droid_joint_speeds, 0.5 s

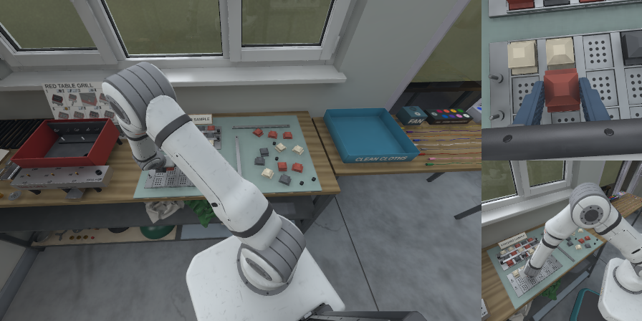R joints -25 47 109 -83 24 128, 623 167 76, 48 -22 -85, -42 -91 0, 39. Torso joints 549. Base. Head -27 52. Camera -9 116 793, 55 -28 -79, -46 -89 0

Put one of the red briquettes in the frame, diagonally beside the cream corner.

[-0.01, 0.12, -0.02, -0.26, 0.01, 0.28, 0.73, 0.000, 0.000, 0.000, 0.000, 0.00, 0.00]
